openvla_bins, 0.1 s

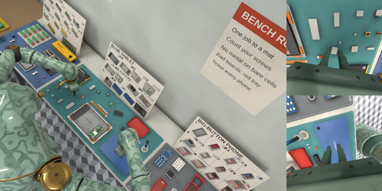R -99 300 1222, -15 52 84, -68 56 -47, 19. L -431 -25 1430, -16 52 84, -51 -77 39, 27. Base. Camera 1282, 15 -53 -84

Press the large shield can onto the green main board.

128 128 128 128 128 128 45 128 128 128 128 128 128 63 128 128 128
